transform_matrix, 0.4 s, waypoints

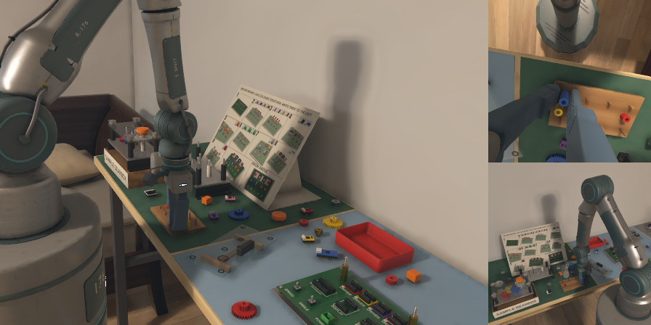R 303 239 822, 0 0 -100, -31 95 0, 19. Base. Camera 355 -786 1363, 10 93 -35, 100 -9 5
matrix: -0.949 -0.314 0.003 0.303 -0.314 0.949 -0.002 0.239 -0.002 -0.003 -1.000 0.822; gripper: 0.019
base: 0.000 0.000 0.000

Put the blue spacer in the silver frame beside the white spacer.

matrix: -0.949 -0.314 0.002 0.303 -0.314 0.949 -0.003 0.237 -0.001 -0.003 -1.000 0.822; gripper: 0.007
